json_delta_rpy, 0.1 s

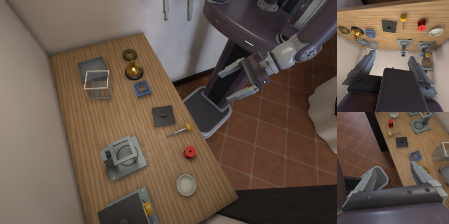R 267 -222 304, 41 55 -73, 86 -50 11, 94. L 378 138 291, 56 -39 -73, 58 82 0, 94. Base. Camera 784 226 757, -35 -28 -89, -73 68 7

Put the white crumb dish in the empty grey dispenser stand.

{"right": {"position": {"x": 1.1, "y": -0.1, "z": -0.3}}, "left": {"position": {"x": 1.0, "y": -0.1, "z": -0.3}}, "base": {"forward": 24.0, "left": -7.9, "turn_left": 1.9}}
